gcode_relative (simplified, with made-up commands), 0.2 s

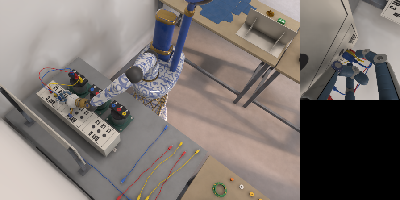R 547 -396 168, 4 -93 -37, -6 -37 93, 33, tips 0 28 100, 20 11 146, -20 11 146. Base. Camera 1003 319 1488, -47 -13 -87, -42 91 8

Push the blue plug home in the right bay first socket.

G91 G1 X0.1 Y0.3 Z3.0 A3.9 B0.8 C0.0 S33.2
